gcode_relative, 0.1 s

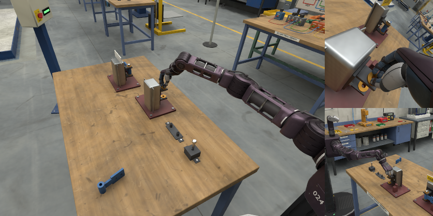R 433 -703 133, 12 4 -99, 36 -93 1, 7, tips 13 30 104, 20 50 105, 5 50 104, -8 34 55, -18 33 50. Base. Camera 637 127 681, -18 -75 -64, -98 21 3

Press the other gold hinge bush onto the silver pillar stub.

G91 G1 X-0.8 Y0.5 Z-2.2 A0.0 B0.0 C0.0 S8.5
